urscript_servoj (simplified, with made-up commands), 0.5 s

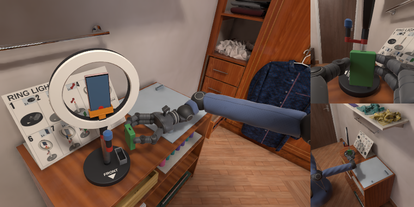R joints -3 30 0 86 -66 29 92, 640 -238 130, 39 92 -2, 92 -38 6, 54, tips 0 -38 176, 15 38 178, -15 38 177. Torso joints 855. Base. Camera 305 154 617, 44 -70 -56, -82 -57 7
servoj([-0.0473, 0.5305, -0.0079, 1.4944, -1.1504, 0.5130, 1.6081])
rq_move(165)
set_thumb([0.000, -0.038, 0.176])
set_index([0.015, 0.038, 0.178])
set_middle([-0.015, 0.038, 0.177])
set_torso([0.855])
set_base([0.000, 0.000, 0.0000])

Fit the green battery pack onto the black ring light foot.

servoj([-0.0286, 0.4673, -0.0295, 1.4794, -1.1220, 0.4764, 1.6500])
rq_move(189)
set_thumb([0.000, -0.009, 0.167])
set_index([0.015, 0.015, 0.172])
set_middle([-0.015, 0.016, 0.172])
